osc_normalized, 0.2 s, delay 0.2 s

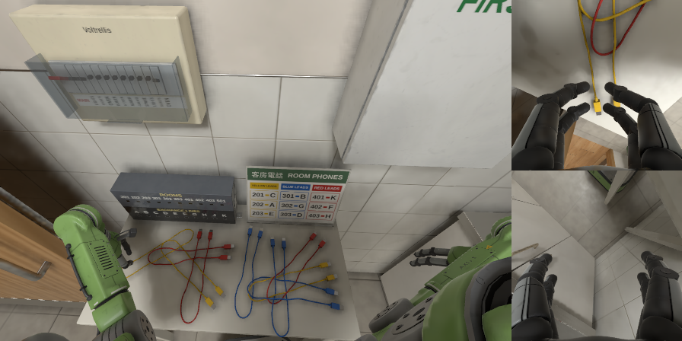R 242 -561 981, 0 0 -100, 77 64 0, 126, tips 18 -74 147, 18 74 147, -18 74 147, -18 -74 147. L 426 405 895, 0 0 -100, -93 -36 0, 21, tips 18 19 146, 18 -18 147, -18 -18 147, -18 18 147. Base. Camera 110 -9 1653, 66 -7 -75, -11 -99 0

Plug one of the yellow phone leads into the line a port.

[0.000, 0.000, 0.000, 0.000, 0.000, 0.000, -1.00, 0.000, 0.000, 0.000, 0.000, 0.000, 0.000, 0.000, 0.000, 0.000, 0.000, 0.000, 0.000, -0.004, 0.032, -0.025, 0.006, -0.013, 0.017, 0.67, 0.000, 0.000, 0.000, 0.000, 0.000, 0.000, 0.000, 0.000, 0.000, 0.000, 0.000, 0.000, 0.000, 0.000, 0.000]
